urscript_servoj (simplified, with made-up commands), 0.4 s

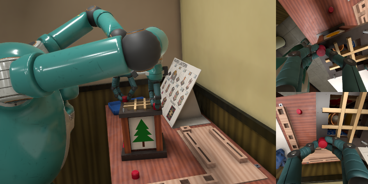R joints 102 50 -74 100 100 -90 -7, 450 -80 207, -1 0 -100, 17 99 0, 15, tips 0 -16 145, 12 15 146, -12 15 146. L joints 123 52 -97 118 -70 70 43, 366 66 206, 0 1 -100, 75 -66 0, 13, tips 0 15 145, 12 -15 146, -12 -15 146. Torso joints 470. Base. Camera 193 -922 506, 22 94 -27, 97 -25 -9
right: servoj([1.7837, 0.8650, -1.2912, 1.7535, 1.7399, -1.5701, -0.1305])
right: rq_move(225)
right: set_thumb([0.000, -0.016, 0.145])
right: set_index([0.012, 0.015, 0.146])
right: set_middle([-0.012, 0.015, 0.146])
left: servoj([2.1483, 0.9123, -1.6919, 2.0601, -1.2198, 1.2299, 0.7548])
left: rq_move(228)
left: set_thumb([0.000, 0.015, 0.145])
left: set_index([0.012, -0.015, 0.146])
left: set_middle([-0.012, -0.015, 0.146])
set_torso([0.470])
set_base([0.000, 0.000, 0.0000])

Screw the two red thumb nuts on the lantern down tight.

right: servoj([1.8156, 0.8705, -1.3413, 1.7562, 1.7638, -1.5343, 0.8446])
right: rq_move(255)
right: set_thumb([0.000, 0.003, 0.136])
right: set_index([0.012, 0.001, 0.141])
right: set_middle([-0.012, 0.001, 0.141])
left: servoj([2.0637, 0.9160, -1.5940, 2.0666, -1.2626, 1.2937, -0.1925])
left: rq_move(255)
left: set_thumb([0.000, -0.009, 0.131])
left: set_index([0.012, 0.005, 0.137])
left: set_middle([-0.012, 0.007, 0.137])
set_base([0.000, 0.000, 0.0002])
